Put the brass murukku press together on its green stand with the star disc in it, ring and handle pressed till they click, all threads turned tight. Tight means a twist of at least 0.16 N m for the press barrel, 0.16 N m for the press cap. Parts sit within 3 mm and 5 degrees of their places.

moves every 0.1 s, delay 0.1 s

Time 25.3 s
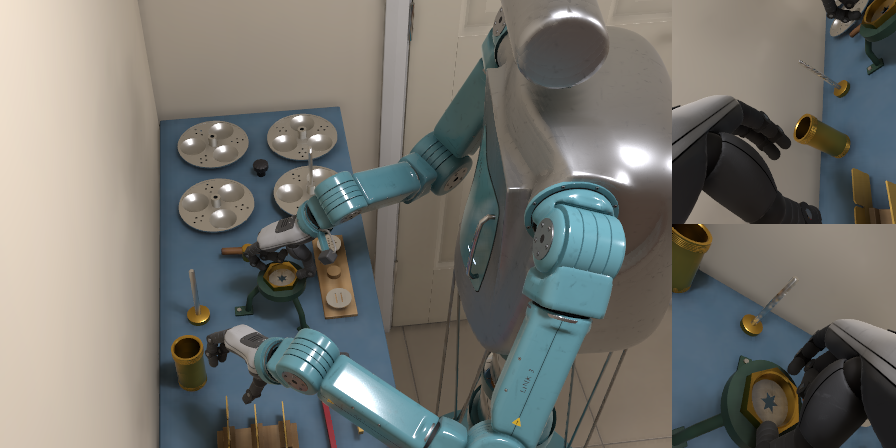C546 R474822530501600500403501526035t516512611i515581612m506543574e545798574 L459808466466594502560523423067t515494625i522411626m505414626e550786415

Li501490498
Lt500505499
Lm500498499
hold
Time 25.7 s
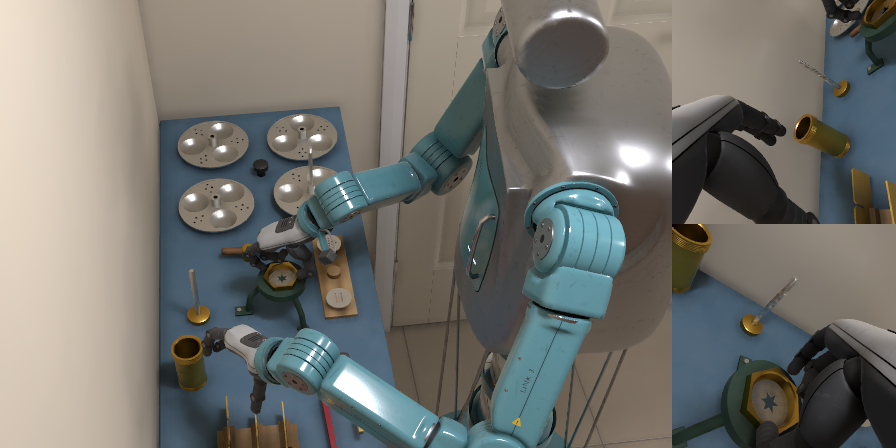C546 R474822530501600500403501526035t516512611i515581612m506543574e545798574 L459808466466594502560523423096t515512623i524396625m506394626e550786415

R499496501500499501500 L497500504t500495502i500506501m500505500
R499488503 L491501512500501499500t500489501i500511500m500511500
R497482513499497504500 L482502522501504500500t500487501i500510500m500512500
R494481528499493509500e503501533 L474504532501507502500t500488500i500506499m500512500
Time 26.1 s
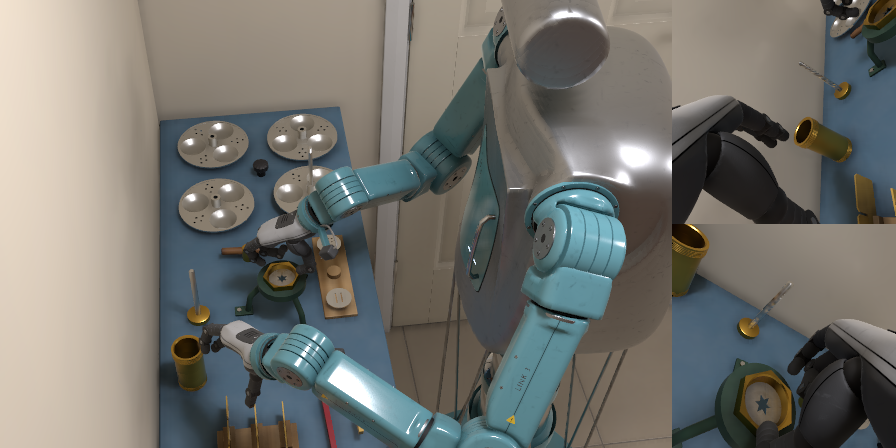C546 R474819531499600500403499525035t516512611i515581612m506543574e545798575 L457808469466594502559523422087t515505625i523405627m506401625e548786417

R492484540499490511500e506500552 L469504537500509500500t500496500m500505500
R491489547499489512500e511497559 L467503540499509494500t500495500i500504500m500505500
R490493549501487511500e515493561 L471502535498507491500m500504500
R490495550503485510500e517487561 L479501526498505492500
